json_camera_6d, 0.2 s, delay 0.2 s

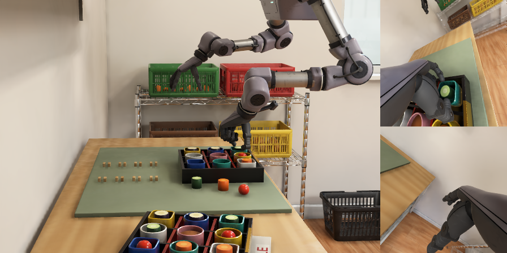R -15 -162 2257, 0 98 20, -100 1 -7, 96, tips 15 -12 123, 26 105 124, 5 106 125, -16 106 122, -40 102 103. L 153 72 1726, 0 98 19, 56 16 -81, 26, tips 16 -17 109, 23 -73 109, 5 -43 70, -11 -40 63, -27 -38 57. Base. Camera 478, 0 -98 -20
{"right": {"position": [-0.015, -0.162, 2.257], "rotation": [0.073, 0.198, -0.977, -0.997, 0.010, -0.072], "gripper": 0.096, "thumb": [0.015, -0.012, 0.123], "index": [0.026, 0.105, 0.124], "middle": [0.005, 0.106, 0.125], "ring": [-0.016, 0.106, 0.122], "little": [-0.040, 0.102, 0.103]}, "left": {"position": [0.153, 0.072, 1.726], "rotation": [0.828, -0.108, 0.550, 0.561, 0.160, -0.812], "gripper": 0.026, "thumb": [0.016, -0.017, 0.109], "index": [0.023, -0.073, 0.109], "middle": [0.005, -0.043, 0.070], "ring": [-0.011, -0.040, 0.063], "little": [-0.027, -0.038, 0.057]}, "base": [0.000, 0.000, 0.000]}

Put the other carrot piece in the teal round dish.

{"right": {"position": [-0.015, -0.162, 2.256], "rotation": [0.073, 0.198, -0.978, -0.997, 0.010, -0.072], "gripper": 0.096, "thumb": [0.015, -0.012, 0.123], "index": [0.026, 0.105, 0.124], "middle": [0.005, 0.106, 0.125], "ring": [-0.016, 0.106, 0.122], "little": [-0.040, 0.102, 0.103]}, "left": {"position": [0.153, 0.070, 1.726], "rotation": [0.828, -0.108, 0.550, 0.561, 0.160, -0.812], "gripper": 0.028, "thumb": [0.016, -0.016, 0.109], "index": [0.024, -0.076, 0.109], "middle": [0.005, -0.043, 0.074], "ring": [-0.011, -0.040, 0.066], "little": [-0.027, -0.038, 0.060]}, "base": [0.000, 0.000, 0.000]}
